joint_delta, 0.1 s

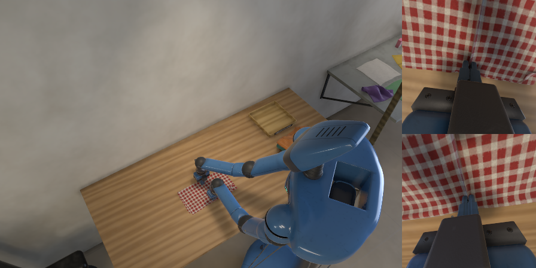R joints -1 37 43 0 -79 -144, 631 -203 814, 0 -1 -100, 56 83 0, 2. L joints -38 27 59 -1 -74 4, 518 -127 816, 17 -11 -98, -56 -83 0, 5. Torso joints 737. Base. Camera 94 866 2741, 28 -58 -77, -91 -41 -3

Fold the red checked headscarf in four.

R501503493500504500498 L500501492501505500502 B500500500
